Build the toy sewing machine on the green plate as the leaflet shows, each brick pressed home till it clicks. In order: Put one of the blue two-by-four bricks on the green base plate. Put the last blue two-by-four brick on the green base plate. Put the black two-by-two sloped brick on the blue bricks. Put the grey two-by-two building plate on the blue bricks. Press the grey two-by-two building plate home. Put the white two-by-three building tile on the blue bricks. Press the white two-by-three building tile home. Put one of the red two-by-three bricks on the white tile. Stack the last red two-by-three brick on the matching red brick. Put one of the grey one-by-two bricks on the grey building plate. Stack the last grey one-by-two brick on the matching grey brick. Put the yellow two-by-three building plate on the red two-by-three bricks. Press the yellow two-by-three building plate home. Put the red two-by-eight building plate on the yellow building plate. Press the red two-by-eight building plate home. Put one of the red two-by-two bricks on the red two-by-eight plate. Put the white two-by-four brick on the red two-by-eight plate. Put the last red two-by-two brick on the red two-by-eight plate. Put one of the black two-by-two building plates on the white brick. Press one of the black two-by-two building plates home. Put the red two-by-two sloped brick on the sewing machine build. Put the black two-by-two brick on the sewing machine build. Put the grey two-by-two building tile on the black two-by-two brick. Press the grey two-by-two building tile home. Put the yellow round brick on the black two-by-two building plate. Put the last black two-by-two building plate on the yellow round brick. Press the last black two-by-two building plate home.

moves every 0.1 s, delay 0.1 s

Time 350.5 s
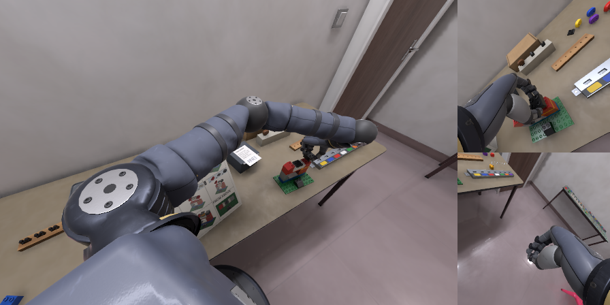C546 R625579221500600500573500569000t516543623i524552625m506549625r490541560l478540555e595548125 L586612355500600500538500408026t515475624i524433625m507434625r490458556l478458551e516552336 E546546

L499499500
hold
hold
L500500500
hold
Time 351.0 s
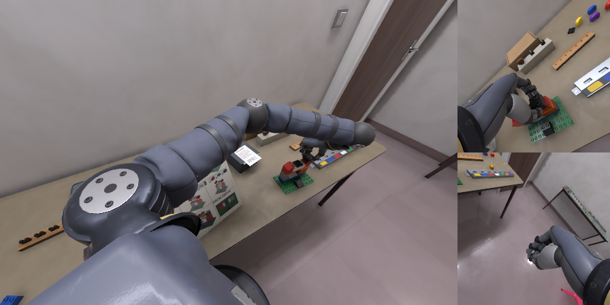C546 R625579221500600500573500569000t516543623i524552625m506549625r490541560l478540555e595548126 L586613355500600500539500408026t515475624i524433625m507434625r490458556l478458551e516553336 E546546

hold
L500501501500501500500
L500502502501502501500
L499504502
L500506500
L500506500
L500504500
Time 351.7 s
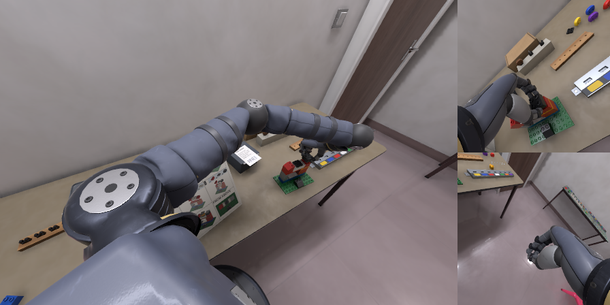C546 R625579221500600500573500569000t516543623i524552625m506549625r490541560l478540555e595548126 L586615355499600501537501407026t515475624i524433625m507434625r490458556l478458551e516554336 E546546

L499503500
hold
hold
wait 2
L500503500t502470489i498515495m499516493r500499500
L500505500t503460482i497521493m499521490
